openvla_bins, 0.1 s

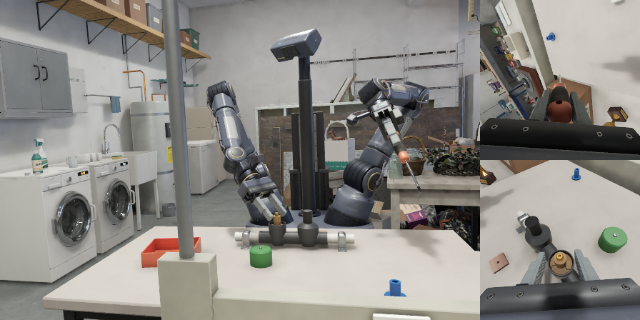R 103 155 1129, 54 69 -48, -74 11 -67, 48. L 420 -39 1038, 6 74 -67, 49 56 67, 32. Base. Camera 373, -5 -99 -10

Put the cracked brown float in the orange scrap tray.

128 129 128 128 128 128 111 128 128 128 128 128 128 55 128 128 128
